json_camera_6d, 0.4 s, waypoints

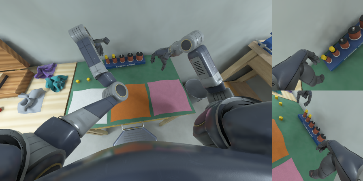R 140 -167 586, 0 49 87, -61 -69 38, 70, tips 15 4 125, 24 89 125, 6 89 125, -10 40 66, -22 39 59. L -250 -236 636, -7 51 86, 5 86 -51, 41, tips 15 -19 124, 23 -74 126, 7 -75 125, -10 -41 66, -21 -39 60. Base. Head -8 61. Camera 1394, 0 -49 -87
{"right": {"position": [0.140, -0.167, 0.586], "rotation": [-0.790, 0.534, -0.303, -0.614, -0.690, 0.383], "gripper": 0.070, "thumb": [0.015, 0.004, 0.125], "index": [0.024, 0.089, 0.125], "middle": [0.006, 0.089, 0.125], "ring": [-0.010, 0.040, 0.066], "little": [-0.022, 0.039, 0.059]}, "left": {"position": [-0.250, -0.236, 0.636], "rotation": [0.996, -0.009, 0.089, 0.053, 0.858, -0.511], "gripper": 0.041, "thumb": [0.015, -0.019, 0.124], "index": [0.023, -0.074, 0.126], "middle": [0.007, -0.075, 0.125], "ring": [-0.010, -0.041, 0.066], "little": [-0.021, -0.039, 0.060]}, "base": [0.000, 0.000, 0.000], "head": [-0.142, 1.060]}

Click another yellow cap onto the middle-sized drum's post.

{"right": {"position": [0.140, -0.167, 0.586], "rotation": [-0.790, 0.534, -0.302, -0.613, -0.691, 0.383], "gripper": 0.070, "thumb": [0.015, 0.004, 0.125], "index": [0.024, 0.090, 0.125], "middle": [0.006, 0.089, 0.125], "ring": [-0.010, 0.040, 0.065], "little": [-0.022, 0.039, 0.059]}, "left": {"position": [-0.331, -0.163, 0.615], "rotation": [0.987, -0.140, 0.083, 0.163, 0.860, -0.484], "gripper": 0.041, "thumb": [0.015, -0.018, 0.124], "index": [0.024, -0.074, 0.126], "middle": [0.007, -0.075, 0.125], "ring": [-0.010, -0.041, 0.066], "little": [-0.021, -0.039, 0.060]}, "base": [0.000, 0.000, 0.000], "head": [-0.142, 1.060]}
